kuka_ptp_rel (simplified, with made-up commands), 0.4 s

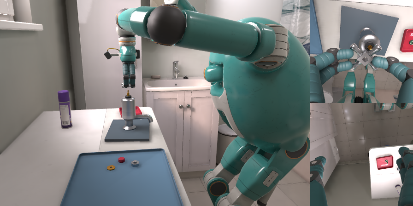R joints -57 105 122 124 -53 111 142, 275 -343 329, 0 0 -100, 0 100 0, 126, tips 0 -75 146, 12 74 147, -12 74 147. L joints 117 48 -71 97 -80 94 -11, 487 44 186, 0 0 -100, 6 -100 0, 30, tips 0 26 129, 12 -20 131, -12 -22 131. Torso joints 401. Base. Camera 469 931 374, -8 -96 -28, -100 9 0

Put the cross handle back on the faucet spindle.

R: PTP_REL {A1 -0.02, A2 -0.05, A3 -0.02, A4 0.00, A5 -0.01, A6 -0.02, A7 -0.06}
L: PTP_REL {A1 -0.14, A2 -2.29, A3 -0.67, A4 -1.69, A5 -0.84, A6 -0.58, A7 1.50}
L: GRIP(15.2)
